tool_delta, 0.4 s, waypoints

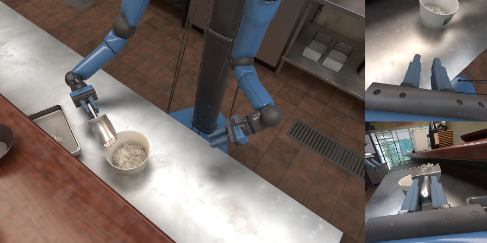R -306 901 652, 53 -13 -84, -85 1 -53, 21. L 162 878 516, -78 61 -10, -12 0 99, 24. Camera 1037, 5 83 56, 100 -6 0

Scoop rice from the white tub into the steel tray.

R518521441477500497479 L499500500
